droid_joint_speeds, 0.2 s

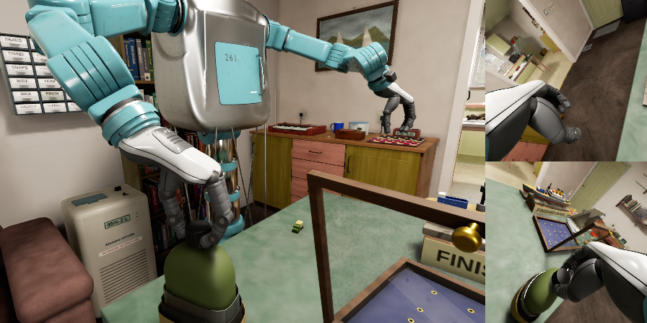R joints 54 63 -70 62 113 -38 -48, 510 -474 182, 0 3 -100, 90 44 1, 25, tips 15 26 124, 21 68 125, 4 65 125. L joints 69 28 -81 84 35 -100 113, 544 229 238, 0 -1 -100, -51 -86 1, 45, tips 15 -17 125, 22 -77 125, 4 -77 125. Torso joints 411. Base. Camera 767 -643 350, -69 68 -25, 71 70 -3

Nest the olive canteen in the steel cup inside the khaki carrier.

[0.01, 0.00, 0.00, 0.01, -0.01, 0.00, 0.01, 0.70, -0.005, -0.034, 0.006, 0.002, 0.036, 0.006, 0.000, 0.022, 0.002, 0.00, 0.00, 0.00, 0.00, 0.00, 0.00, 0.00, 0.54, 0.000, 0.000, 0.000, 0.000, 0.000, 0.000, 0.000, 0.000, 0.000, 0.000, 0.000, 0.000, 0.00]
